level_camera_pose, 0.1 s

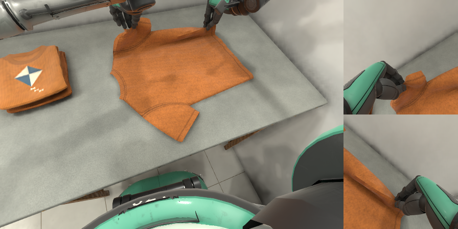R 158 368 565, -11 97 20, -44 -23 87, 0, tips 16 39 125, 22 50 126, 5 49 126, -12 47 122, -27 49 109. L -109 316 473, -11 97 21, 43 23 -87, 0, tips 17 -44 124, 18 -58 125, 5 -50 126, -12 -48 122, -27 -50 109. Base. Head -14 53. Camera 1212, 5 90 43, 100 -5 0
R540592391489597520456477587000t500500500i500500500m500500500r500500500l500500500 L473579368489597521543523413000t500500500i500500500m500500500r500500500l500500500 B500500500 E500500

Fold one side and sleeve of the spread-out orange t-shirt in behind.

R540592390487596525458471586000t507546472i496472485m500486492r500501500 L475577363487596525543528414000t505460473i501522490m500514492l500501500
